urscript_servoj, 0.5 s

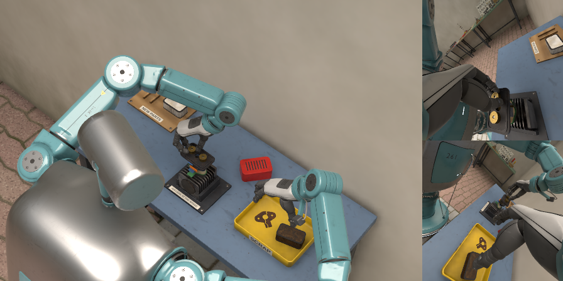R joints 116 66 -90 110 127 -74 -47, 439 -228 183, 0 1 -100, -1 100 1, 96, tips 15 -11 123, 21 104 124, 4 104 125. L joints 126 3 -109 78 125 -115 -168, 458 75 165, -1 0 -100, 53 -85 0, 14, tips 16 -30 125, 22 -58 126, 4 -59 126. Torso joints 209. Base. Camera -411 -739 1680, 47 41 -78, 66 -75 1
servoj([2.0326, 1.1557, -1.5646, 1.9183, 2.2139, -1.2964, -0.8224]) # right
rq_move(0) # right
set_thumb([0.015, -0.011, 0.123]) # right
set_index([0.021, 0.104, 0.124]) # right
set_middle([0.004, 0.104, 0.125]) # right
servoj([2.2058, 0.0455, -1.9028, 1.3634, 2.1817, -2.0110, -2.9400]) # left
rq_move(218) # left
set_thumb([0.016, -0.030, 0.125]) # left
set_index([0.022, -0.058, 0.126]) # left
set_middle([0.004, -0.059, 0.126]) # left
set_torso([0.209])
set_base([0.000, 0.000, 0.0000])

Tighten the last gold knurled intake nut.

servoj([2.0321, 1.1566, -1.5648, 1.9194, 2.2135, -1.2955, -0.8225]) # right
set_thumb([0.016, -0.011, 0.123]) # right
set_middle([0.004, 0.105, 0.125]) # right
servoj([2.2147, 0.0423, -1.9254, 1.3053, 2.2671, -2.0115, -2.8301]) # left
rq_move(175) # left
set_thumb([0.015, -0.023, 0.124]) # left
set_index([0.022, -0.069, 0.125]) # left
set_middle([0.004, -0.068, 0.125]) # left
